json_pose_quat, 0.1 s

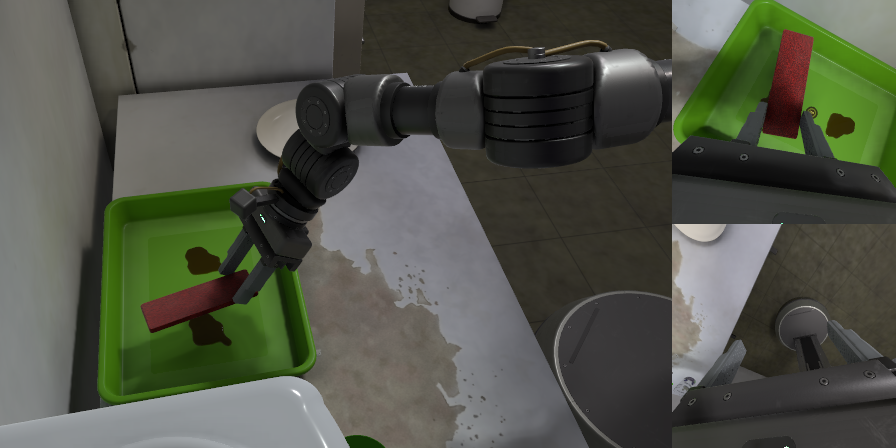R 448 89 1129, 0 0 -100, 0 -100 0, 110. L 601 687 822, 29 52 -80, 88 -48 0, 45. Camera 181 1109 1521, 38 -60 -71, -83 -56 3
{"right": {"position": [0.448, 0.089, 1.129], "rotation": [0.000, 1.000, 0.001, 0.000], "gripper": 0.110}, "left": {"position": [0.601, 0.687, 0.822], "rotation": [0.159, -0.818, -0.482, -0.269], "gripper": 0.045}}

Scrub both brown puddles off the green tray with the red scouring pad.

{"left": {"position": [0.601, 0.687, 0.809], "rotation": [0.159, -0.818, -0.483, -0.269], "gripper": 0.036}}
